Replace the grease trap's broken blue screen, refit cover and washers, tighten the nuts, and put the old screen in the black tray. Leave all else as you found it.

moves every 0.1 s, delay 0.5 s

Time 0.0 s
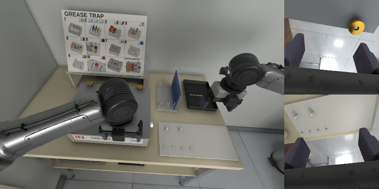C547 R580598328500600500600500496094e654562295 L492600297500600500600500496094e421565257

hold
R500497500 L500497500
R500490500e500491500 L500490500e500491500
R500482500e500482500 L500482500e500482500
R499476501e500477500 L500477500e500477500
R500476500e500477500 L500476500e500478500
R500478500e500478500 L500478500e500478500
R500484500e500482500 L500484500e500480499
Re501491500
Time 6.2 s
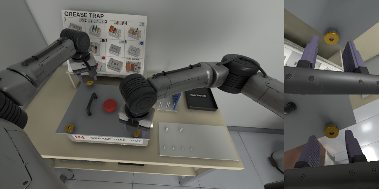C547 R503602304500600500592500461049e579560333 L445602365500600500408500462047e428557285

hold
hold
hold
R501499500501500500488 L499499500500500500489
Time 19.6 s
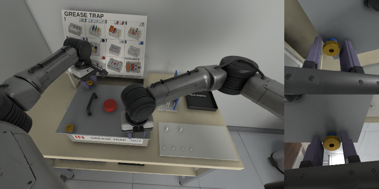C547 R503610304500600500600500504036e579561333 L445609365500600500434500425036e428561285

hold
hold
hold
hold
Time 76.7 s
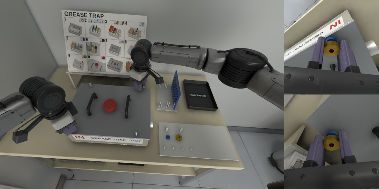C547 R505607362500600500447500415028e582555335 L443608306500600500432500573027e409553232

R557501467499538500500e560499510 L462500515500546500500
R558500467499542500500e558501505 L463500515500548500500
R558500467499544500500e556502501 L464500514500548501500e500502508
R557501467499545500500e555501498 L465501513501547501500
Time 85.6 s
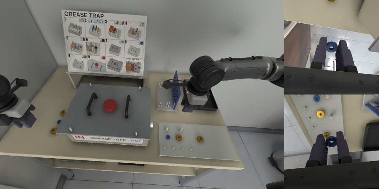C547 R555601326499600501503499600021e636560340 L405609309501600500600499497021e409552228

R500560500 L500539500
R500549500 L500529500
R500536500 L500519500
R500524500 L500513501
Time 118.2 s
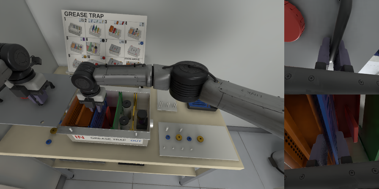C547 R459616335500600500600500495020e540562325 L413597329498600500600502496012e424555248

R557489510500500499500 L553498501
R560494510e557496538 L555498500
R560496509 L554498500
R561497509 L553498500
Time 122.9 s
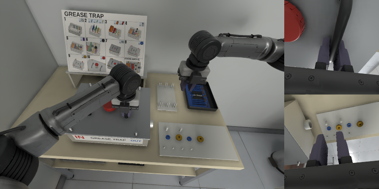C547 R552591346500600500600500495020e634550353 L492610326499600500600501496012e438569265

hold
R500500499500499500516 L500496500
R499500498500497500500 L500487500
R498500495500494500500 L499478499e498484503
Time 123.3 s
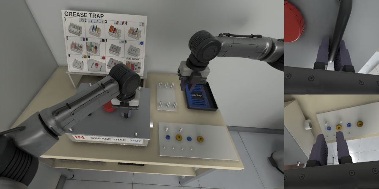C547 R552591346500600500600500495020e634550353 L492610326500600500600500496019e438569265

R497500491500491500500 L498472499e497482502
R496500487500487500500 L489474492500499500508
R495501485500482500500 L475483480499498500500
R493501483500478500500e490499502 L462491469499497500500
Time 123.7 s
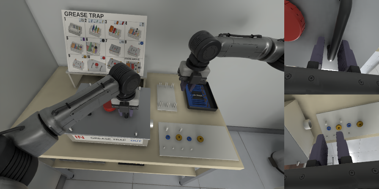C547 R552591346500600500600500496020e634550353 L492608326500600500600500496028e438568265

R493501481500475500500e489498502 L455496464500497500500
R494501482500473500500e489499502 L452498462500496500500
R494501483500472500500e488501502 L452499462500495500500
R494500484500473500500e488499502 L451498461500495500500
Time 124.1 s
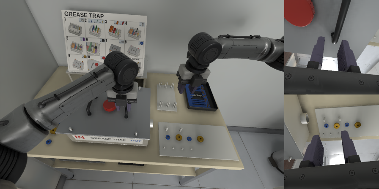C547 R551591342500600500599500512036e632551353 L489598323500600501600500497028e436562264

R494500484499473500500 L451497462499495500500
R495501484499473500500 L451498462499495500500
R495500484500473500500 L452498462500495500500
R495501484500472500500 L452498461500494500500
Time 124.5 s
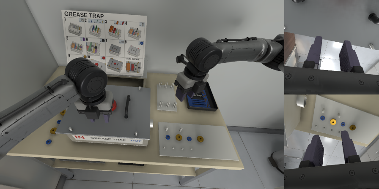C547 R548592334500600500587500548036e628550354 L469596308500600500600500502036e423560246

R494501484500472500500 L451497461500494500500e498489448
R494501484500473500500 L451498462500495500500e501489451
R494500483500473500500 L451498462500495500500e504490453
R494501483500473500500 L451498461499495501500
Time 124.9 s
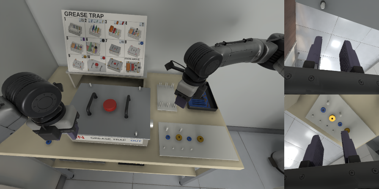C547 R545592327500600500561500579036e623550355 L448595293500600500600500510036e415559222

R494501483500474500500 L452497462499495501500
R495501483500477500500 L452498462500495500500
R495500485500480500500 L451497462500495500500
R495500487500484500500 L453498463500496501500
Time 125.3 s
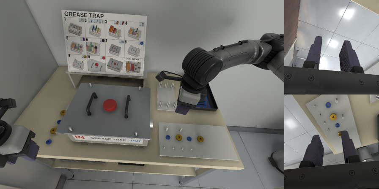C547 R543592320500600500524500597036e617551356 L427594277500600501598499518036e413555198

R496500490500488500500 L456498465500496501500
R497500492500492500500 L464498471500497500500
R498500495500495500500 L475499480500498500500
R499500497500497500500 L487500490
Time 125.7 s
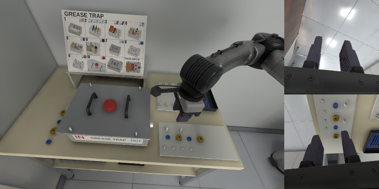C547 R540592313500600500487500599036e610551356 L405593260500600500597500525036e416551181

L495500497
hold
hold
hold
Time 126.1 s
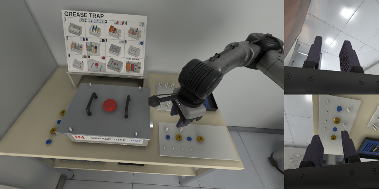C547 R538592309500600500471500596036e606551356 L388592247500600500595500530036e418548172

hold
hold
L501500500
hold
hold
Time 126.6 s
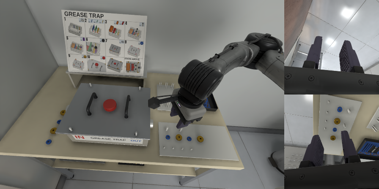C547 R538592309500600500469500595036e605551356 L385592245500600500595500530036e419548171

hold
B501500496
B502499484
B503498467
B504498451
L501501501 B505497440
B506497434
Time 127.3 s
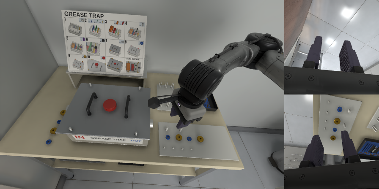C547 R538592309500600500470500595036e605551356 L386592246500600500595500530036e419548171

B506498434
B505498439
B504498450
B503499465
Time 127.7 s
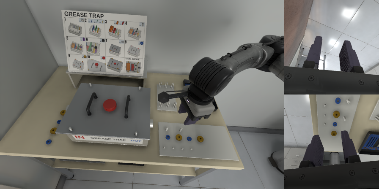C547 R548592312500600500480500598036e616551353 L389592266500600500598500520036e415548185

B502500483
hold
hold
hold
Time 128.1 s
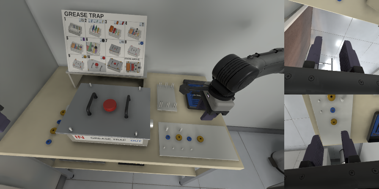C547 R564592316500600500499500600036e639551343 L400592301500600500600500501036e410548216

hold
hold
hold
hold
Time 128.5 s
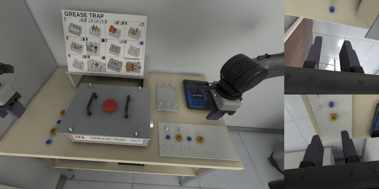C547 R568592317500600500504500600036e647551339 L403592309500600500600500496036e409548228

R501508500 L500509500
R501519500 L501519500
R501534499 L501535500
R501547499 L501548500
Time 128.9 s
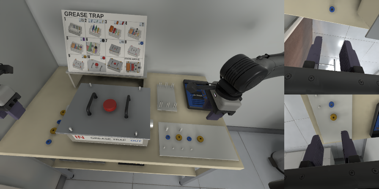C547 R568592317500600500504500600036e647551339 L403592309500600500600500496036e409548227

R500554499 L500556499
R500556500 L500557499
R500557500 L501558500
R501556500 L500557500
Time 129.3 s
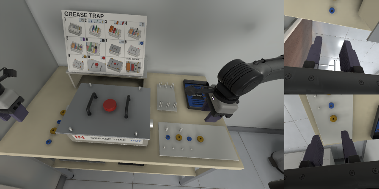C547 R568598317500600500504500600036e647554338 L403598309500600500600500496036e409549227

R501550500e499524492 L500552500
R500543500 L500545500
R499530500 L500531501
R500519500 L500520500
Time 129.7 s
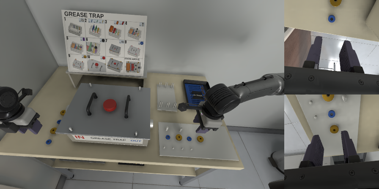C547 R568621317500600500504500600036e648567336 L404622309500600500600500496036e409553230

R500509500 L500509500
hold
hold
hold
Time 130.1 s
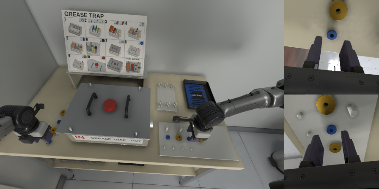C547 R569642316500600500503500600036e647579332 L404643309500600500600500496036e410560235

hold
hold
L499500499
hold
hold
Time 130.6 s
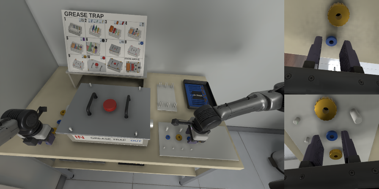C547 R568645316500600500503500600036e647582331 L404647309500600500600500496036e411563237

hold
R500504501 L501504501
R500508501 L501508501
R500510500 L500509500
R500509499500500500464 L500508500500500500464
L500505500
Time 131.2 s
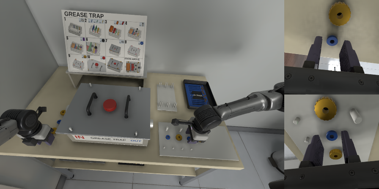C547 R568645316500600500504500600036e647582331 L403646309500600500600500496036e411562236

hold
hold
hold
hold
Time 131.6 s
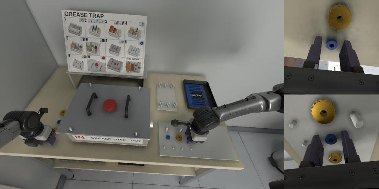C547 R569648317500600500504500600036e647583331 L404650309500600500600500496036e411564237

hold
hold
R500499500 L500499501
R500490500 L500494500
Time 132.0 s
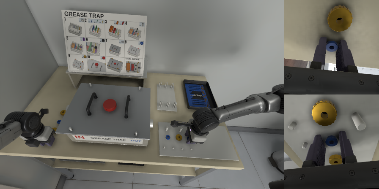C547 R568649317500600500504500600025e647584330 L404650309500600500600500496021e411564238

R500477500 L500487500
R500458500 L500474500
R500444501e501470511 L500463500
R499436501e500463513 L500456500
R498435501 L500453501
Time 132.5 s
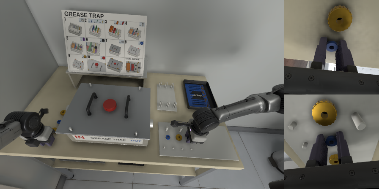C547 R568649316500600500504500600021e647584330 L404650309500600500600500496021e411564238

R493436505 L500452500
R484443511 L500453500
R467463522 L502452500
R453484532 L507454500
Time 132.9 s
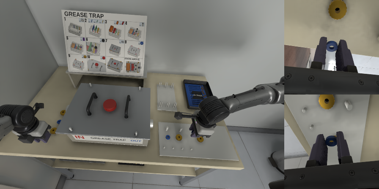C547 R568629317500600501504499600021e648575334 L404638309500600500600500496021e410560234

R446496536 L518461499
R445500537 L530471499
R446502538 L541485498
R446502538e450495500 L546497498
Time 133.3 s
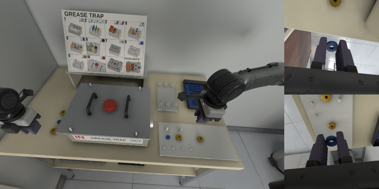C547 R564604320500600501504499600021e645560338 L404617309500600500600500496020e409554230

R445502538 L548502498e499501505
R446502538 L547502498e500500508
R447501537 L543502498e500502509
R451502534 L536503498e500504510
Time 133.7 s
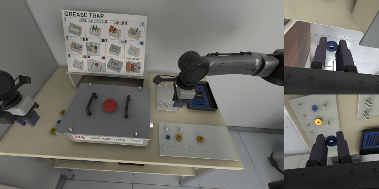C547 R542602336501600500504500600021e626557342 L413602308499600500600501496021e409550227

R464502525 L525501499
R478502516 L515500499
R490502508 L508501500
R497501503 L503501500
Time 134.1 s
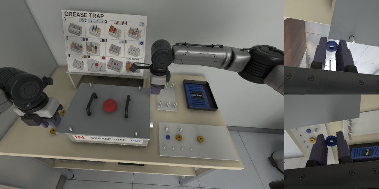C547 R519602353500600499504501600021e603555341 L433602307499600500600501496020e409550228

hold
hold
hold
R501502500 L499502500
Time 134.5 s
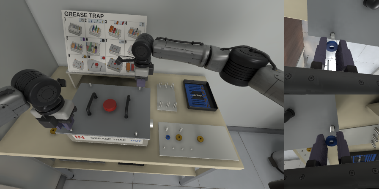C547 R506602362500600500504500600021e584554336 L443602306500600500600500496021e409551231

R501504500 L499504500
R500506500 L499505500
R500506500 L500505500
R500505500 L500505500
R500505500 L500506500
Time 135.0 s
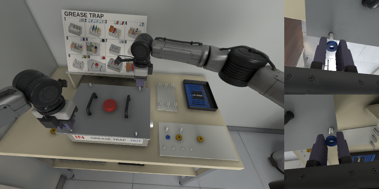C547 R506603362500600500504500600021e583554336 L443603306500600500600500496020e409551232

R500506500 L500506500
R500506500 L500505500
R500506500 L500505500
R500506500 L500506500
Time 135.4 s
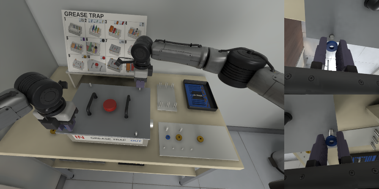C547 R506605362500600500504500600021e583556336 L443605306500600500600500496020e409552232

R500505500 L500506500
R500505500 L500506500
R500505500 L500505500
R500506500 L500505500
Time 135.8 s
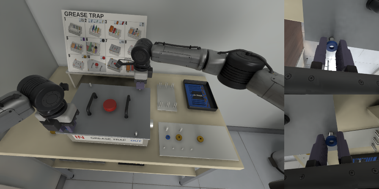C547 R506607362500600500504500600021e583557336 L443607306500600500600500496020e409552232

R500506500 L500505500
R500505500 L500505500
R500503500 L500503500
hold
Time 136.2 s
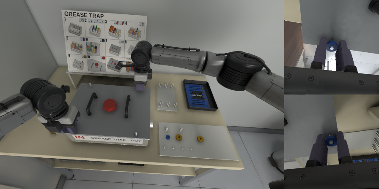C547 R506610362500600500504500600021e583558335 L443610306500600500600500496020e409553232

L500501500
hold
R500501500500500500515 L500501500500500500515
hold
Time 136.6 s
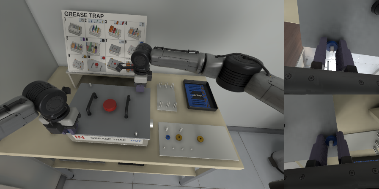C547 R506612362500600500504500600021e583560335 L443612306500600500600500496021e409553232

hold
hold
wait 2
R500498500 L500498500
R500491500 L500492500
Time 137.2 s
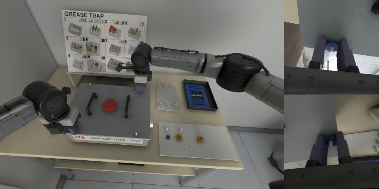C547 R506612362500600500504500600021e583560335 L443612306500600500600500496029e409554232

R501483499 L499484500
R503477496500496500500 L497478502
R509475490499491500500 L492476506
R520483476499482500500 L479483516
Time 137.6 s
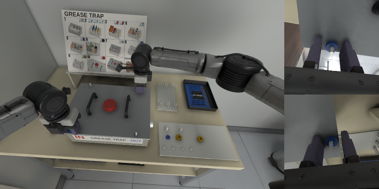C547 R506612362500600500504500600036e583560335 L443612306500600500600500496036e409554232

R532494464500474500500e542497514 L465493525
R539500456500467500500e545498513 L457499531
R541500453500463499500 L454500533
R541500452499460499500 L453500534
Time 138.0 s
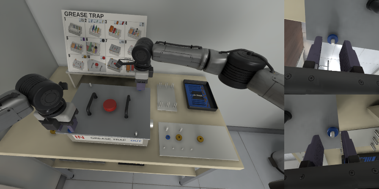C547 R507604361500600500499500600036e584557336 L442605307500600500600500496036e409552232

R541501452499458500500 L453502534
R540507453499457500500 L458515530e505506529
R537514457499458499500 L466529525
R527533469499461499500 L478544515
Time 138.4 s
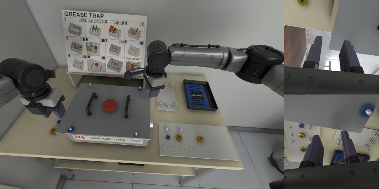C547 R520601345500600501460499592036e599555341 L427601318501600500600499496036e410553237

R516551482499466500500e511523497 L490554507
R507561491499474500500 L497559502
R502561497500482500500 L500559500
R500557500500491500500 L500553500
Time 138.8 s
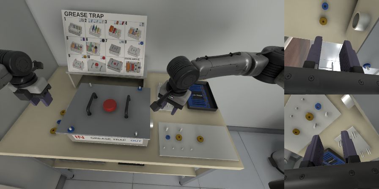C547 R537603325500600501414499552036e615556343 L409605332501600500600499496036e412556249

R500550500500497500500 L500545500
R500537500 L501533500
R500524500 L501521500
R500511500 L499509500
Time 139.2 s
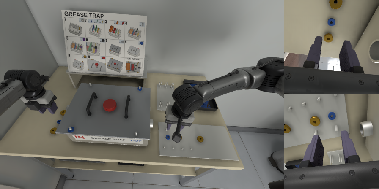C547 R542625318500600500400500509036e620565341 L405628335501600500600499496036e414564255

hold
hold
hold
hold
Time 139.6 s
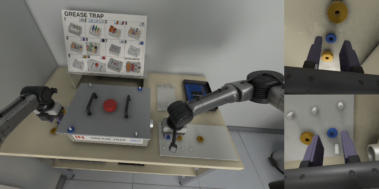C547 R543644318500600500400500504036e619577338 L405645335500600500600500496036e418572258

hold
R500504500 L500504500
R499508501 L500508500
R499509500 L500510500
R500508500500500500464 L500509501500500500464
R500505500
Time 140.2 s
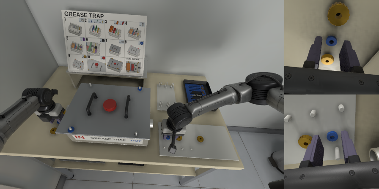C547 R542645318500600500400500504036e619578337 L405646335500600500600500496036e418573259

hold
R500500500
hold
hold
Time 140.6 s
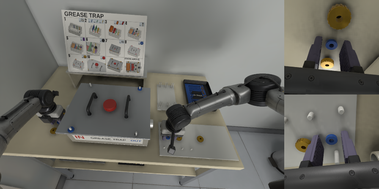C547 R542648318500600500400500504036e618580337 L405650335500600500600500496036e419574260

hold
hold
hold
hold
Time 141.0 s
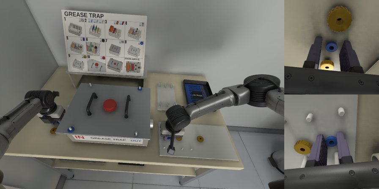C547 R542649318500600500400500504022e618580337 L405650335500600500600500496036e419575260

R500499500 L500499500
R500493500 L500491500
R500484500 L500481500
R500469501 L499464500e492481493
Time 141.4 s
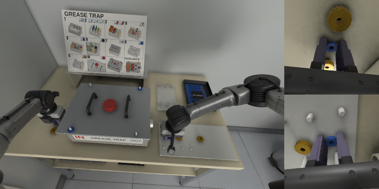C547 R542649318500600500400500504021e618580337 L405650335500600500600500496021e419575260

R499457501 L500450500
R499449501 L500443501
R499447500 L500441501
R500446499 L502441501
R497447499 L506443504
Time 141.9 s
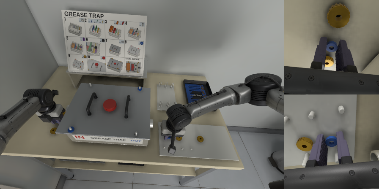C547 R542646318500600500400500504021e619579337 L405647335500600500600500496021e418573259

R488450496 L517453513
R478458492e474473502 L529466523
R465475486 L539483531e509498530
R454491483 L545496535e513502536
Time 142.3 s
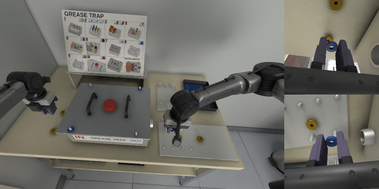C547 R542625318500600500400500504021e620567341 L405623335500600500600500496021e414563255

R450500480 L547502535e516506538
R450502480 L547502535e518505538
R454503482 L544502534
R459502485 L540501531
